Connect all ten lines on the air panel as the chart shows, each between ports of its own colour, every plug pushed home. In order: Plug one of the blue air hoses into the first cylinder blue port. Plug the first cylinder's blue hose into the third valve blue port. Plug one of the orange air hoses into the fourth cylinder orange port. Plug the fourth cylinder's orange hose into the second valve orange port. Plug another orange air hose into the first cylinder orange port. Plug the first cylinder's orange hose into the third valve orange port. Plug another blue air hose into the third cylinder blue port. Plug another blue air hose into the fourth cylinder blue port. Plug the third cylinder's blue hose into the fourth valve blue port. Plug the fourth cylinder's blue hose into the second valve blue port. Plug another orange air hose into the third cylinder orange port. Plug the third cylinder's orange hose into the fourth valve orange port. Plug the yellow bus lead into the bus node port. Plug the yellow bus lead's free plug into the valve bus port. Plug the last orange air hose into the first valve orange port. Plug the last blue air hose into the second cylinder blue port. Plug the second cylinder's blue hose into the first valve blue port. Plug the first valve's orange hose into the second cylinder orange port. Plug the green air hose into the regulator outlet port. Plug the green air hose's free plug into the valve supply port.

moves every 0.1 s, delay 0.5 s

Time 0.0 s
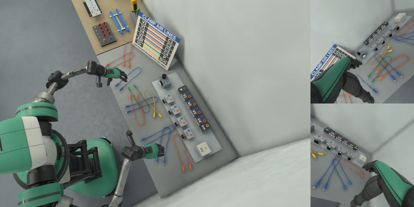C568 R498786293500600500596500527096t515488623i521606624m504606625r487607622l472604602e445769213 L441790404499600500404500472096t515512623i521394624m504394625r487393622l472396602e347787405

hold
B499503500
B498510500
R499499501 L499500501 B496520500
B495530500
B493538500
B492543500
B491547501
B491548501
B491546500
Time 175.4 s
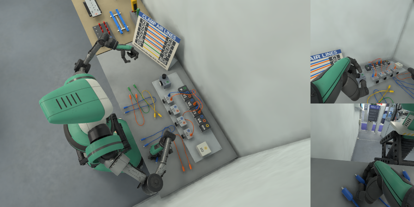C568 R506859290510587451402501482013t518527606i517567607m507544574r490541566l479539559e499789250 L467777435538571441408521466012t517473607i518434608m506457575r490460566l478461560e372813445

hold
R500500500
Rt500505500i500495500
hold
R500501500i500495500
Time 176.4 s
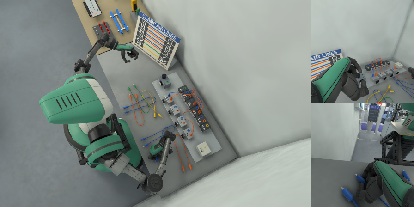C568 R506859290509587451402501482008t517531606i518563608m507544574r490541566l479539559e499789250 L467777435538571441408521466012t517473607i518434608m506457575r490460566l478461560e372813445

Rt502517491i503485490m500500497
Rt502510495i502490494m500500497r500500497l501501497
Rt501508498i502492497m500500497r500500497l501500497
Rm500500497l500500498
R500501500t501507497i501491496m500500497r500500497l500500498
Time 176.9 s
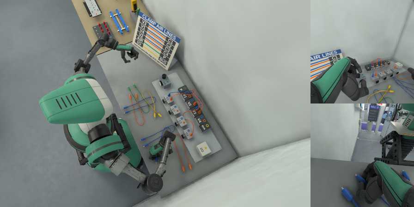C568 R506859290509587451402501482004t518532606i519558607m507544574r490541566l479539559e499789250 L467777435538571441408521466012t517473607i518434608m506457575r490460566l478461560e372813445

Rm500500497l500500498
Rt501509496i500490495m500500497r500501497l500501498
Rt502511495i502488493m500500497l500501498
R500501500t502513493i503487492m500500497
Rt502515492i503485491m500501498r499501499l500501499
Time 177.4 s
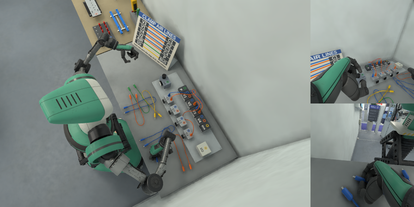C568 R506859290509587451402501482001t518535605i520557607m507544569r490540561l479539555e499789250 L467777435538571441408521466012t517473607i518434608m506457575r490460566l478461560e372813445

Rt503517491i504483489r499501499
Rt503519489i504482487l500501499
Rr500501499
R500499500
R500496500
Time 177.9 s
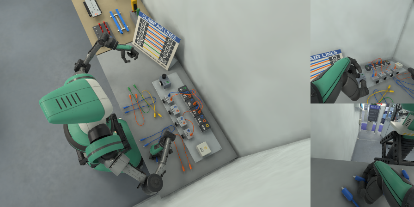C568 R506859290509587451402501482000t518535605i518557607m507544564r491541557l479540552e499789250 L467777435538571441408521466012t517473607i518434608m506457575r490460566l478461560e372813445

R501491500t503517490i504483488
R501483502502501501500t503513493i503486491m500501499r500501499
R504474507505503501500t502508496i502490495m500501498l500501499
R507466514510505501500t502507497i502492495m500500499
R511461522515507502500t501507497
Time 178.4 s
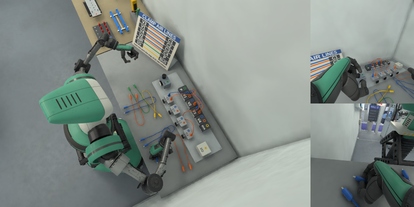C568 R506859290509587451402501482001t517535605i519557607m507545563r490543556l478542551e499789250 L467777435538571441408521466012t517473607i518434608m506457575r490460566l478461560e372813445

R515459530520509502500t502509495i502489493l500499501
R518463537524511502500t502512494i502487492m500500501
R520471543526511501500t502514493i502486491
R522481547526512500500t502516491i502484489e506496508
R524490552526512499500t503518490i504482488e507501511
